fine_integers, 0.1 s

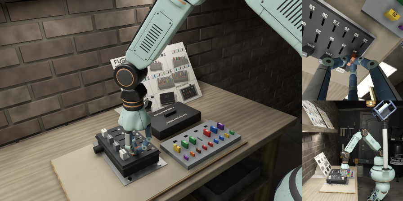R 393 317 88, 1 3 -100, -100 -8 -1, 3, tips 0 -13 145, 3 6 145, -7 6 144. Base. Camera -175 546 555, 80 -41 -44, -48 -87 -6
39301,31687,8822,-22890,21138,219,271,0,-1277,14510,300,585,14465,-664,565,14399,0,0,0

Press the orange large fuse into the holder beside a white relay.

39297,31684,7522,-22922,21165,228,3103,0,1449,12758,-2574,-1555,11477,2292,-1264,11650,-3,-8,0
